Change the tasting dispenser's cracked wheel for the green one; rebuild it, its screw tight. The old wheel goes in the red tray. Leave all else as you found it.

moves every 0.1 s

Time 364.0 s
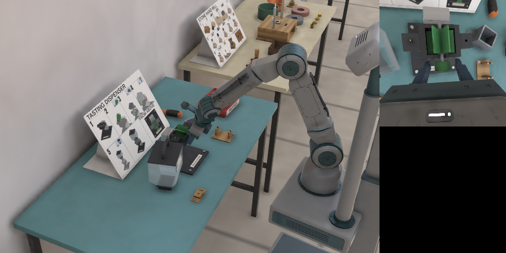C535 R505804666474588540542473587056e585696625

R505486494
R508476489
R509469488499501500530
R510463495499503501500
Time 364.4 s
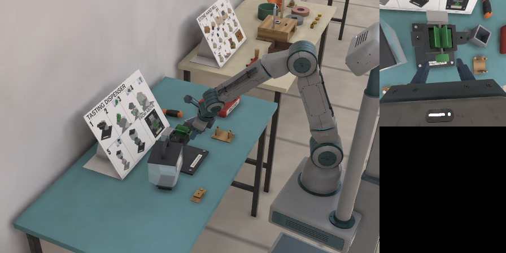C535 R508792662474588540543473586076e594692623

R509460507498505502500
R506462526496509504500
R503468542495513505500
R501481552495514506500
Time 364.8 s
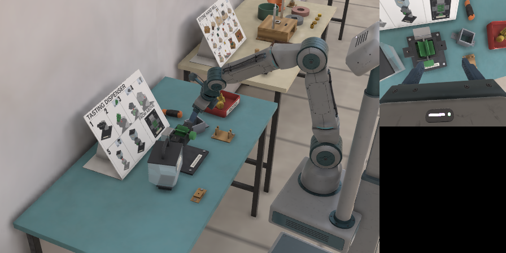C535 R510777675474588539557481580086e602690625

R499496556496514506500
R499513555496514506500
R500527551496513506500
R502537545497511505500
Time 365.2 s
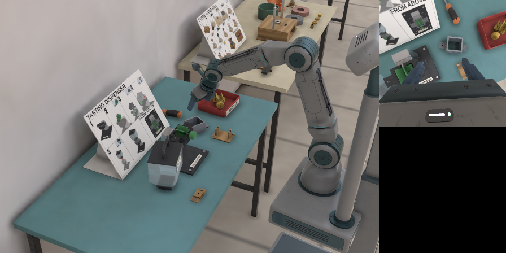C535 R511785697474589539573492568086e595693632

R503543539498510504500
R504547534498509504500e474516520
R504548530498507504500e475518520
R502543525499505503500
